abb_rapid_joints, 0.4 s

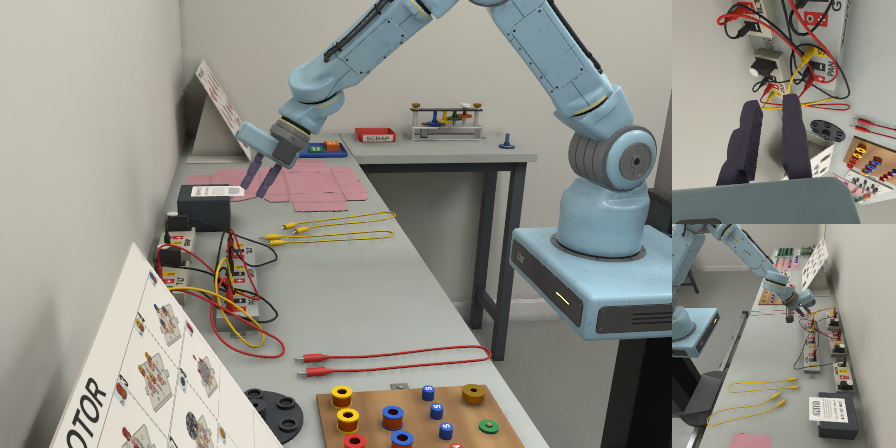R joints -11 38 -23 100 -104 -34 33, 680 -8 185, 52 19 -84, -85 -3 -53, 18. Torso joints 529. Base. Camera 711 1104 511, -14 -93 -33, -99 14 2
MoveAbsJ [-11.2,37.5,-23.3,99.8,-103.7,-33.8,33.1], vmax, fine, tool0;
g_MoveTo 18.4;
Set_torso [529.4];
Set_base [0.0,0.0,0.0];

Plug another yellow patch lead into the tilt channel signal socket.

MoveAbsJ [0.2,34.9,-20.6,109.1,-85.4,-33.8,48.9], vmax, fine, tool0;
g_MoveTo 17.9;
Set_base [0.0,0.2,0.0];
